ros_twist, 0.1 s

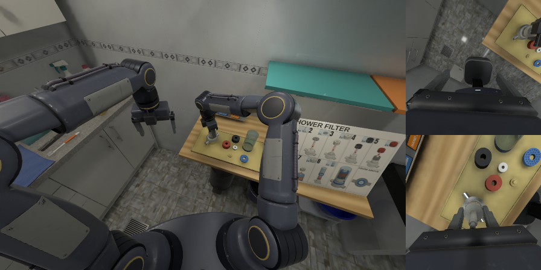R 568 -128 81, 3 -21 -98, -99 -13 0, 44. L 431 115 272, 0 0 -100, 0 -100 0, 110. Base. Camera 51 -9 679, 64 -8 -76, -12 -99 0

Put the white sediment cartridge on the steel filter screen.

right_twist: {linear: {x: 0.001, y: 0.005, z: -0.008}, angular: {x: 0.00, y: 0.00, z: 0.00}}
right_gripper: {position: 0.056}
left_twist: {linear: {x: 0.000, y: 0.000, z: 0.000}, angular: {x: 0.00, y: 0.00, z: 0.00}}
left_gripper: {position: 0.110}
cmd_vel: {linear: {x: 0.000, y: 0.000}, angular: {z: 0.00}}
